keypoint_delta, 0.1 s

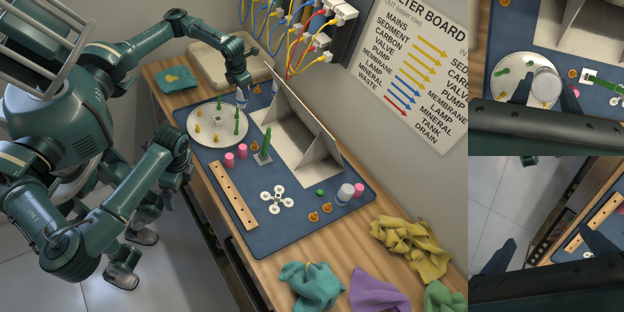R -107 782 468, 0 100 0, 28 0 96, 110. L 81 819 912, 24 96 13, 48 0 -88, 43. Base. Camera 1877, 5 80 60, 100 -6 0

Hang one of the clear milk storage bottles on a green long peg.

R500500500 L490506465497500504503500494 B500500500
